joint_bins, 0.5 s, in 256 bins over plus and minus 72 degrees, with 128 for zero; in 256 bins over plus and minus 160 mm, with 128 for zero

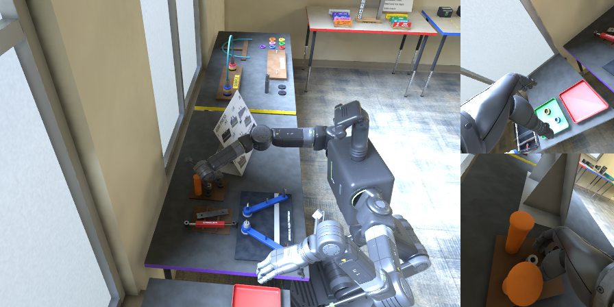R joints 99 13 -113 41 84 -105 161, 628 -280 43, 16 -13 -98, -65 -76 0, 36, tips 15 21 124, 24 73 125, 6 73 126, -10 40 66, -21 39 60. L joints 111 76 -55 91 91 -99 4, 451 460 371, 0 0 -100, -98 21 0, 96, tips 15 12 123, 21 -106 124, 4 -106 125, -13 -107 122, -28 -104 102. Torso joints 185. Base. Camera 664 1043 1313, -8 -77 -63, -99 10 0

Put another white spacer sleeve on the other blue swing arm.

125 127 128 126 127 129 128 95 128 129 128 128 127 128 128 127 128 128 128 127 128 128 128 128 128 128 128 128 128 128 255 128 128 128 128 128 128 128 128 128 128 128 128 128 128 128 128 128 128 128
